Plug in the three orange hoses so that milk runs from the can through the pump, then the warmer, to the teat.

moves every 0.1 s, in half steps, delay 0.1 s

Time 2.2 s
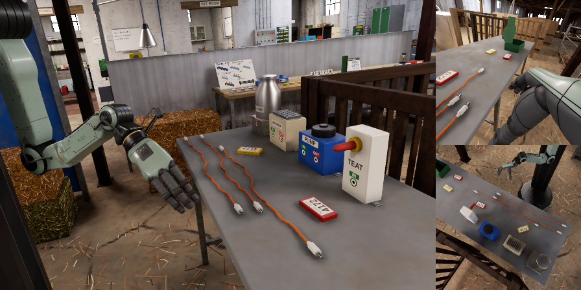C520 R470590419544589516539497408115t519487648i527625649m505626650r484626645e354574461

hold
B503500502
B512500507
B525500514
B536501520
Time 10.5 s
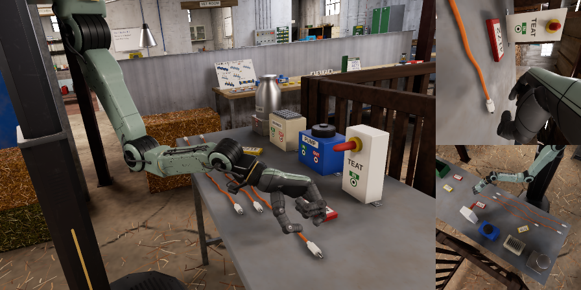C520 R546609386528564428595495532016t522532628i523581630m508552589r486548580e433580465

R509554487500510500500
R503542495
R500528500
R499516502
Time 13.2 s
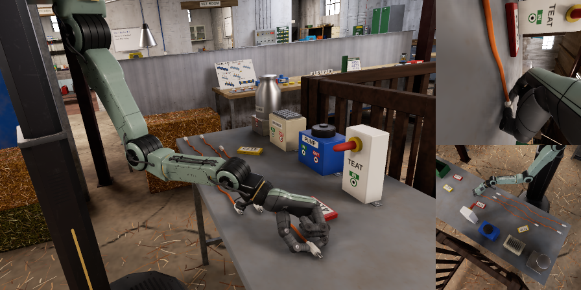C520 R547619384525564427596494528003t522539628i525571631m508552580r486549571e434579464

hold
Rm500501497r500501497
hold
hold
R504496505t503522488i504478486m500501499r500501499
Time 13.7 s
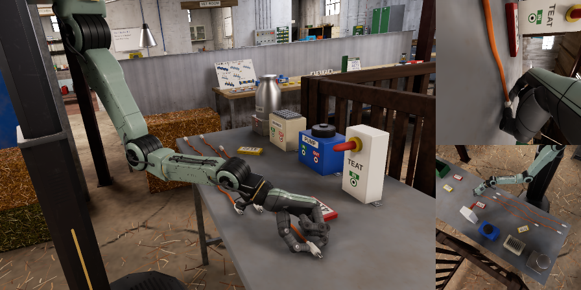C520 R547619384525564427596494528004t522540628i525571631m508553576r486551568e434579464

R507484512500496500500t503520489i503479487
R513466520497490501500t503518491i503482489
R516456527496486507500t502514493i502485491m500501499r500501499
R522444536494478510500t502509496i501489494m500501498r500501498
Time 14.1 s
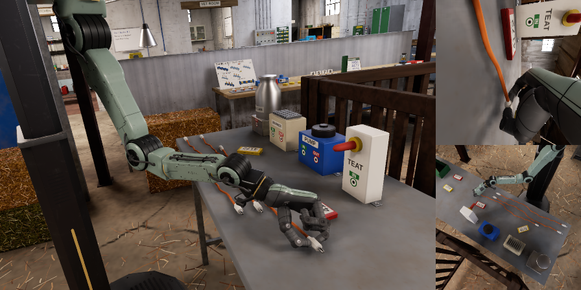C520 R549614388528563428594496533004t522539628i525571631m508554575r486552567e435579465

R527438539491472513500t502508496i502491495m500500499r500501499
R526436541490470515500i502491495
R525436539491468513500t501510495i501490494m500499501r500500501
R522438540491466513500t501511495i501489494
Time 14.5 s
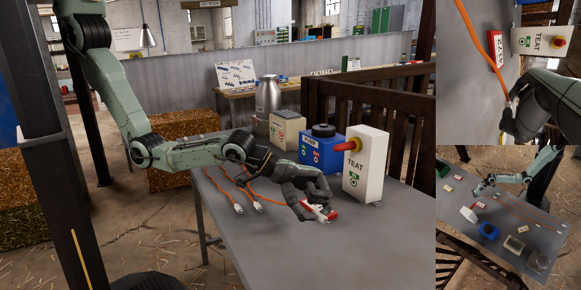C520 R555601397536562430585508551005t522539628i525570631m508555574r486552566e440577463

R521438542491468513500t501513494i502487493m500500501
R520440543491468513500t502515493i503486492
R519440545491466513500t502516492i503485491m500500501r500499501
R516442546490466512500
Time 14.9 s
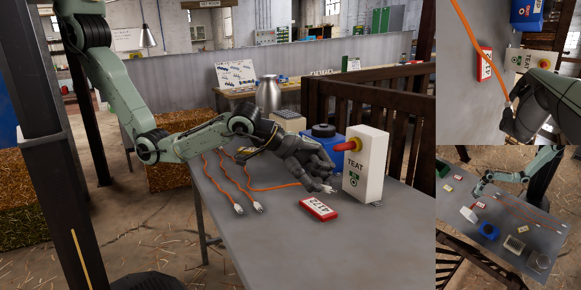C520 R560588406547561436569520570005t522539628i524570631m508554575r486552567e447572461

R515442547489468510500
R515446550489468510500
R514452552488468511500
R513464551487468509500
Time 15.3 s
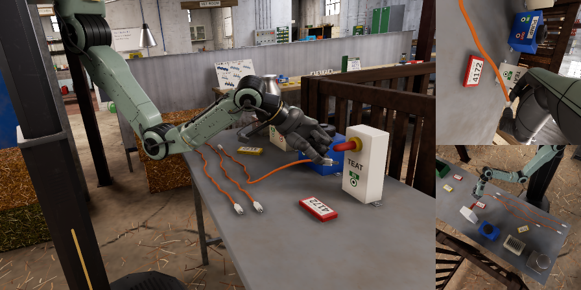C520 R564575418558559444547532582005t522539628i524570631m508554576r486551567e454568460

R511478550487466509500
R510500544487468509500
R509520539486468507500
R509542530484468506500
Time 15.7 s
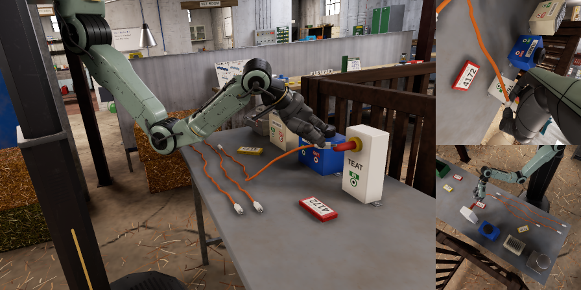C520 R566573428567557453524543587005t522539628i524570631m508554576r486551567e457566462

R509558523484468506500
R509566520483470504500
R511568519483470501500t502514494i503486492
R515566524481470500500t502516493i503485491
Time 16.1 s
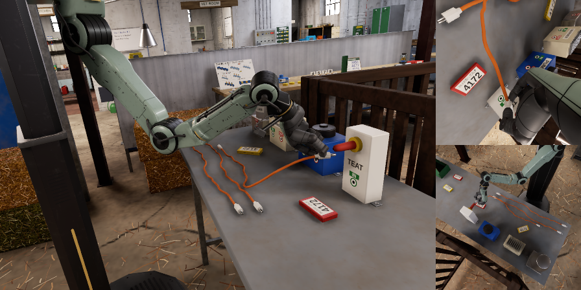C520 R569586434575554463501555584005t522539628i524570631m508554576r486551567e456567464

R519560529481470497500
R522550533481470497500
R522540536483474496500
R518524528488482497500
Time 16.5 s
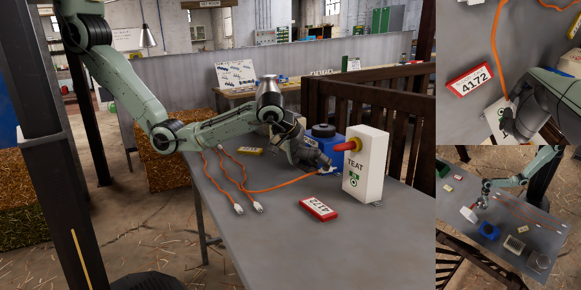C520 R574598441584548474484567573004t522539629i524570631m508554576r486551567e456568467

R510512518492488497500
R505504508497494498500t502514493i503486492
R501502503498498499500t501509496i502490495m500500499r500501499
Rt501507497i502493496
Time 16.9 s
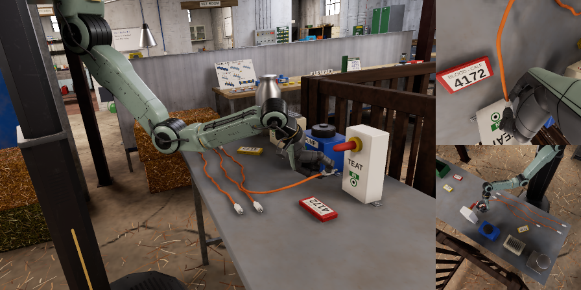C520 R576601445586545478480571568004t522539628i524570631m508554576r486551567e457568468

hold
R499500497
R505508492m500500501r500499501
R512518484501502503500
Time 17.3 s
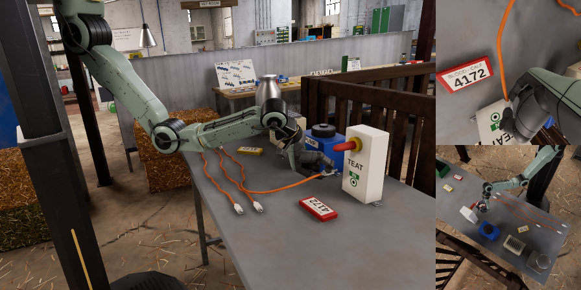C520 R576601444586545478480571568005t522539628i525570631m508554575r486552566e457568468

R521530475500502504500
R527538470500502504500i501492496
R530528479
R528516494499502502500t501509496i501490495
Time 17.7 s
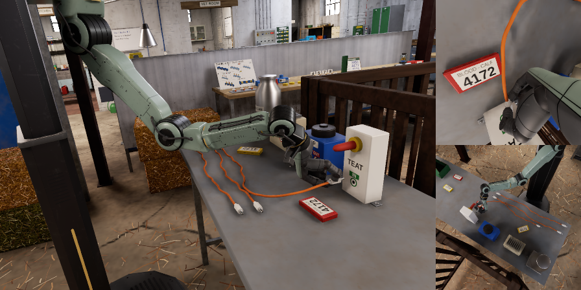C520 R581608439585548477479570568005t522539628i525570631m508554576r486551567e463563465

R524506503t501511496i501489494
R520500506t502512495i502487493
R514500504t501512495i502488493
R512498503t501507497i502492496m500500499r500501499
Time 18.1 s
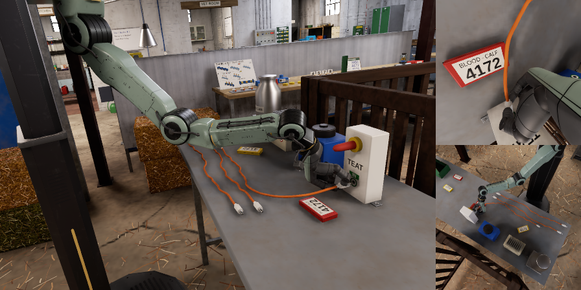C520 R587609439585548476479571568005t522539629i524570631m508554576r486551567e467559465

hold
hold
Rt501508496i501491495m500500501r500500501
Rt501507497i501493496
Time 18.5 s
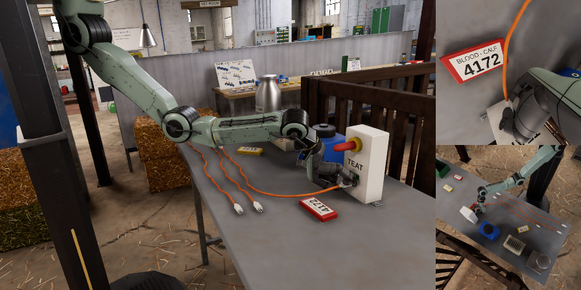C520 R588609439585548476479571568005t522539628i525570631m508554575r486552567e467558465

Rt501509496i501491495r500499501
R504498500t502514494i503486492m500500501r500499501
R509498501
R512498503t502517492i503483490
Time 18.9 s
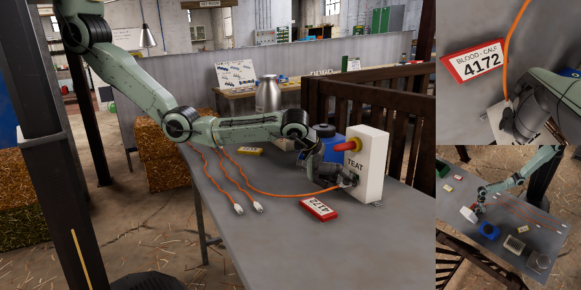C520 R588609439585548476479571568004t523539628i525570631m508554576r486551568e468558464

R516498505502498501500t502519491i502481489m500500499r500500499
R518496505507498504500t503522489i503479487
R518496505510498504500t503524487i504477485
R514498504494498498500t503525486i505476484
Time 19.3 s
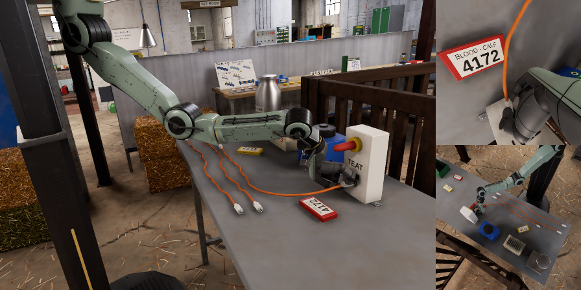C520 R590609440584550478477568570004t523539628i524571631m508554576r486551567e471554463

R512500503475500494500
R508500505466500490500
R508498505469500490500
R510496504495500497500
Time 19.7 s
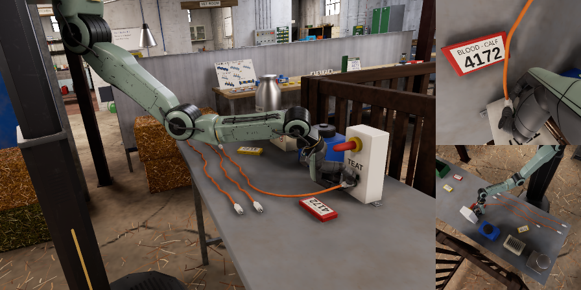C520 R590609440586542471480580557004t524539628i524571631m508554576r486551567e467560469

R511494502521500504500
R510494499532500509500
R512494500531500508500
R511496502506500502500
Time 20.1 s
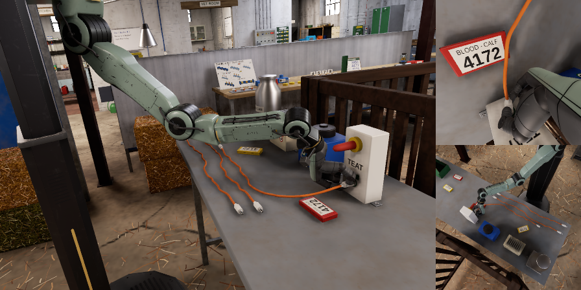C520 R590609440584549477477570567004t524539628i524571631m508554576r486551567e471554463

R510496504480500494500
R511498505467500488500
R511498505469500490500
R511496505490500496500
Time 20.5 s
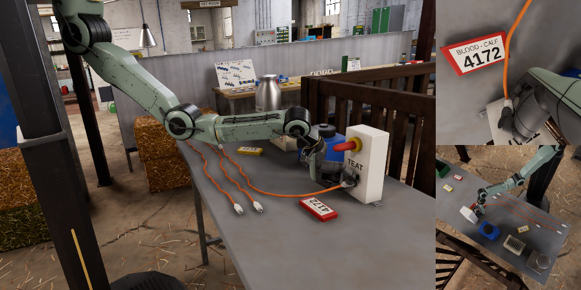C520 R590609440586542471480580557004t525539628i524571631m508554576r486551567e468560469

R511494502512500503500t499525486
R512494500523500505500
R512494500525500506500
R511494502517500504500
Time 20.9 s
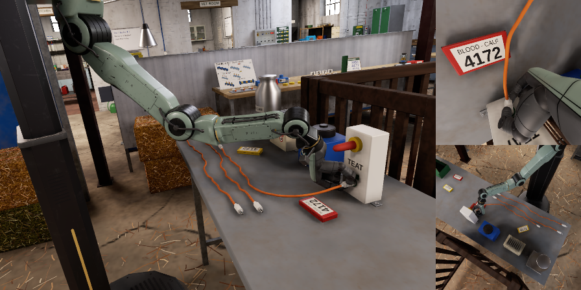C520 R590609440585546475478574563004t524539628i524571631m508554576r486551567e470556465

R512494503
hold
hold
R506496502t500513494i503486493
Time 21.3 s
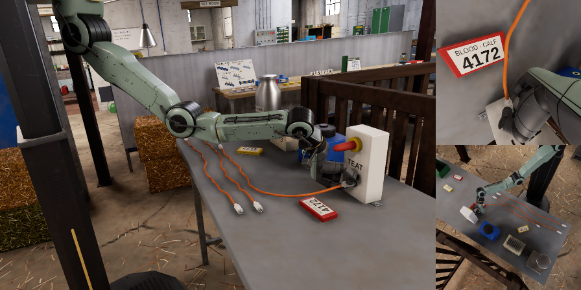C520 R590609440584549477477571567004t524539628i524571631m508554576r486551567e471555464

R503498499500500500500t500500499i500499500
R501500498t500499500i499500500
Rt500499500i499501500
R492500497501500498500t500499500i500501500
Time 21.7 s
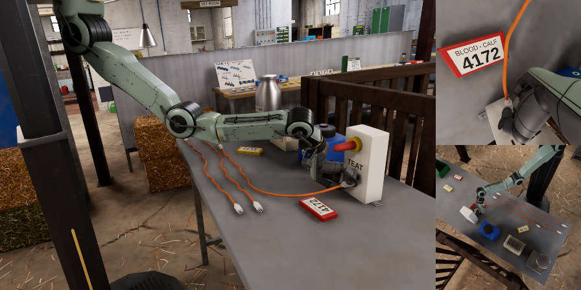C520 R590609440584549477477571567006t524538628i524572631m508554576r486551567e471555464

R483500494500500496500t500499500i500501500
R473504490500500496500t500496500i500503499
R470504491500500496500t500497500
R480502494502500497500t500499500m500500501r500500501
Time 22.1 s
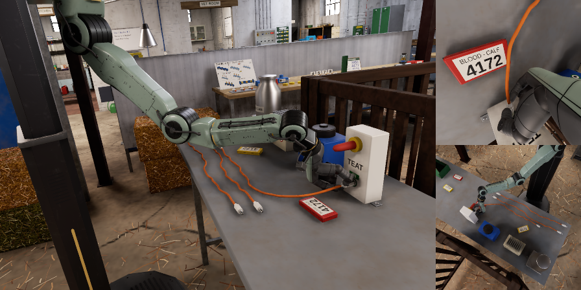C520 R585609438586546478480571567011t524535628i524575631m508554576r486551567e465561464

R494500498t499502500i499502500m500499506r500498506
Ri500501500m500499507r500499506
Rm500500507r500499506
Rt499501500i500498500m500499509r500499508
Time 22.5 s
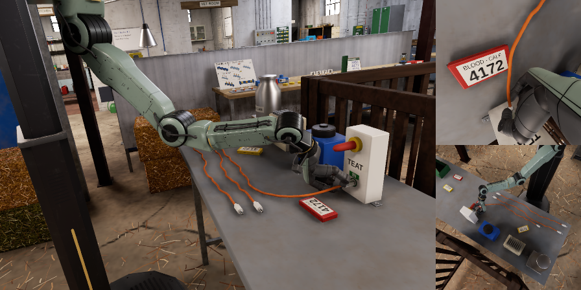C520 R585610438586546478480570568009t523536628i524576631m508553583r486550573e464561464

Rt499504500i500495500
R500500500499498502500
Ri501495500
R500500500499496502500i501495500
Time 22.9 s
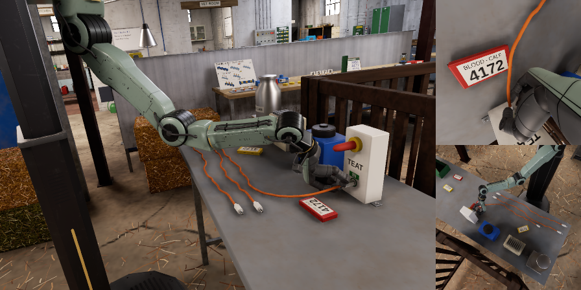C520 R585610438586546478479571568003t522540628i524571631m508552589r486549580e464561464

R500500500498496503500t500501500i501495500
R502498501t500503500i500495500
R505498503501498503500t500504500i500495500
R511496505t500504500i499500500
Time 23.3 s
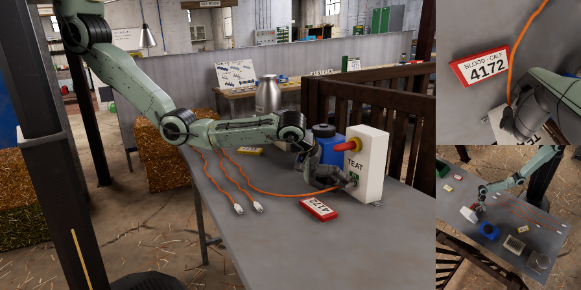C520 R585610438585548480476570567000t522542628i525566631m508552589r486549580e466559463

R519496507t500502500i500498499r500500499
R526494512t500505498i501494497m500500497r500500497
R531496515t500507497i502490495m500499496r500500496
R535494515
